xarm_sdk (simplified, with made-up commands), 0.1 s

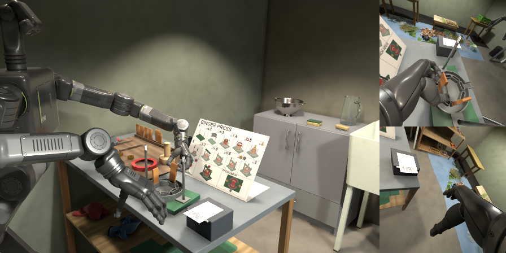R 402 -404 990, 0 0 -100, 99 -17 0, 96, tips 15 -12 123, 21 106 124, 4 106 125, -13 107 122, -28 104 102. L 523 45 905, -61 -49 -62, -70 70 13, 15, tips 17 -26 107, 18 -67 108, 6 -45 66, -10 -42 58, -21 -41 53. Base. Camera 435 -1117 1434, 13 95 -28, 99 -13 1
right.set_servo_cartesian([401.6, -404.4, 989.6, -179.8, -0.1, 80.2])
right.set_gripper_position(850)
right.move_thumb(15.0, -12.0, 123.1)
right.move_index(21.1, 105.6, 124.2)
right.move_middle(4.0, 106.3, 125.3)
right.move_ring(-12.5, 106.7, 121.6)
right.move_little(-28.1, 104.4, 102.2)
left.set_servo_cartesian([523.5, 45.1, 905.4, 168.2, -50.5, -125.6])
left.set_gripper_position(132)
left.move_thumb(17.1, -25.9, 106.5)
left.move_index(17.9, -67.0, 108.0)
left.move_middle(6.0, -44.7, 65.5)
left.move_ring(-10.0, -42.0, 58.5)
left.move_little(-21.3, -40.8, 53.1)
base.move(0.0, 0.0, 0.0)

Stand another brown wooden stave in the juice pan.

right.set_servo_cartesian([401.7, -404.5, 989.6, -179.9, -0.1, 80.2])
right.move_thumb(14.9, -12.0, 123.1)
left.set_servo_cartesian([524.3, 44.0, 903.6, 168.2, -50.5, -125.7])
left.set_gripper_position(0)
left.move_thumb(17.1, -28.0, 105.4)
left.move_index(18.4, -63.0, 106.7)
left.move_middle(6.0, -44.7, 65.6)
left.move_ring(-10.2, -41.9, 58.4)
left.move_little(-20.8, -40.8, 53.2)
base.move(0.0, -0.1, 0.0)
